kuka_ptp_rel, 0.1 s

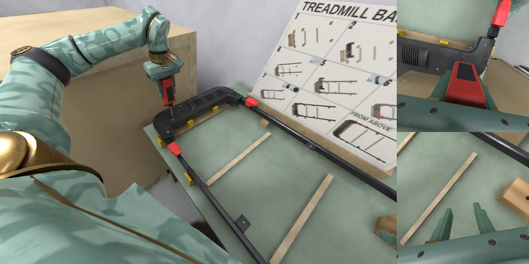R joints -11 66 19 132 -135 88 -24, 405 -354 153, 43 24 -87, 51 -86 1, 40. L joints 100 68 -81 100 -132 124 -122, 475 394 246, 1 1 -100, -94 35 0, 42. Torso joints 300. Base. Head 32 50. Camera 147 41 551, 54 34 -77, 53 -85 0

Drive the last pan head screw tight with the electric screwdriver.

R: PTP_REL {A1 -0.12, A2 -0.06, A3 0.12, A4 0.02, A5 -0.01, A6 0.01, A7 -0.05}
L: PTP_REL {A1 0.47, A2 -0.07, A3 -0.04, A4 -0.14, A5 -0.10, A6 0.61, A7 -0.04}
L: GRIP(31.8)
